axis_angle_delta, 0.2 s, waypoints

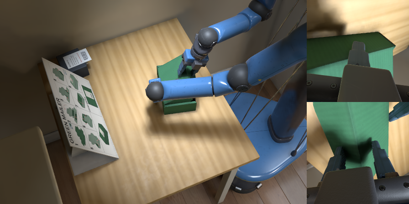R 450 -10 146, 32 1 -95, 95 3 32, 50. L 577 16 74, -8 -56 -82, 10 -83 55, 0. Base. Camera 646 900 1468, -3 -51 -86, -99 10 -3

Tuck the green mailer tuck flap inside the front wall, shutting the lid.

right position: 1.3 0.0 -0.9; rotation: -0.16 0.98 -0.09 1.3; gripper: 5.0
left position: 0.0 0.0 -0.2; rotation: -0.01 0.09 -1.00 0.9
